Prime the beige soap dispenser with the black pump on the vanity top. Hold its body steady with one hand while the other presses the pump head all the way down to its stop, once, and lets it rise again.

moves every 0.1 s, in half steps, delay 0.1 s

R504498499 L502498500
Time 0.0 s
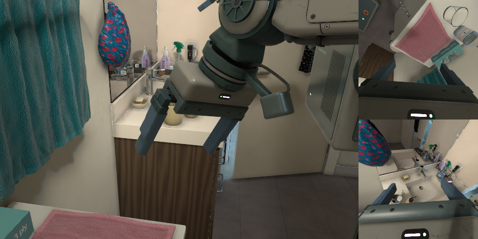C523 R529511583442550564556468576110e639513584 L501552347460590517418474448110e586492273

R496506501498500500500 L500498502502500501500
R486522503497498503500 L496498509509502504500
R471542507495498503500 L493496520516504508500
R455560509493496504500e451600518 L487496530523508511500
R439578511493494506500e462566512 L483496541530512513500
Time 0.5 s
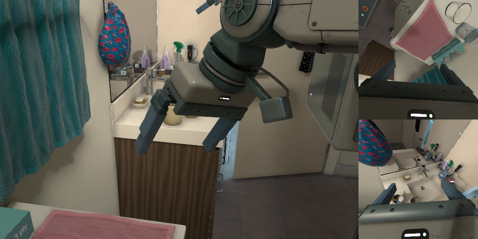C523 R526515584440550563556470577110e636518586 L501552349458588522418475448110e585495272

R429596512494492508500e457586509 L482496552538516511500e463688466
R423608513496492509500e456602505 L484494562544520510500e459682477
R421616513497490511500e448630498 L486492567546524509500e465624492
R422620519499490513500e461628491 L488492569545526507500
R426624527499492515500e474622488 L491492570545526505500e468620506
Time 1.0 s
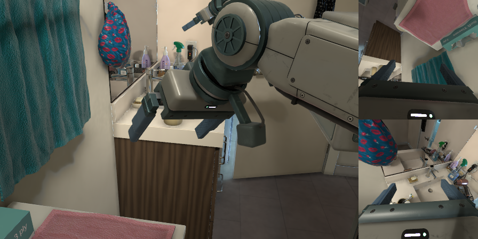C523 R512534587435549558553475581110e627536587 L497551360458576549414483452110e580524266

R433622535502492518500e492594485 L493488572547526505500e453664520
R437622538503490522500 L493488570547526505500e440686533
R441618546502486526500 L487488565547524505500
R447616552501482531500 L485486564547522507500
R455606561500476533500 L481484564549520506500
